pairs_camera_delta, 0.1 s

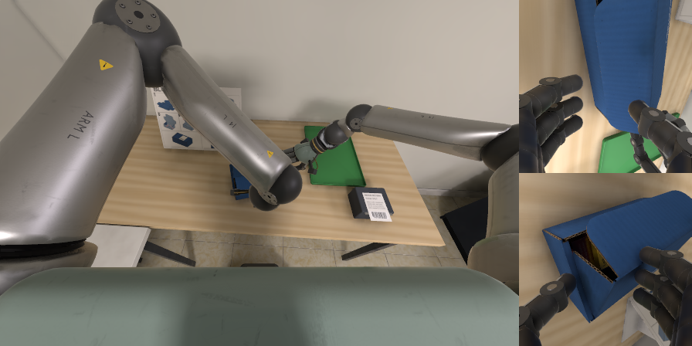R 102 -20 694, -62 46 64, -78 -27 -56, 57, tips 0 -38 145, 23 40 147, 0 36 147, -23 35 147. L 12 54 612, -1 4 100, 0 -100 4, 44, tips 0 32 145, 23 -30 146, 0 -30 146, -23 -30 147. Base. Head 0 56. Camera 698, 0 -56 -83

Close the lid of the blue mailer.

R: position x=-19 y=-29 z=+48 rotation rx=+0.0 ry=+8.2 rz=-6.1 grip=-1 thumb thumb_x=+0 thumb_y=+0 thumb_z=+0 index index_x=+0 index_y=-6 index_z=+0 middle middle_x=+0 middle_y=+0 middle_z=+0 ring ring_x=+0 ring_y=+1 ring_z=+0 | L: position x=+1 y=+0 z=+1 rotation rx=+0.1 ry=-0.1 rz=+0.1 grip=-1 thumb thumb_x=+0 thumb_y=-1 thumb_z=+1 index index_x=+0 index_y=+0 index_z=+0 middle middle_x=+0 middle_y=+0 middle_z=+0 ring ring_x=+0 ring_y=+0 ring_z=+0 | base forward=+0 left=+0 turn_left=+0.0
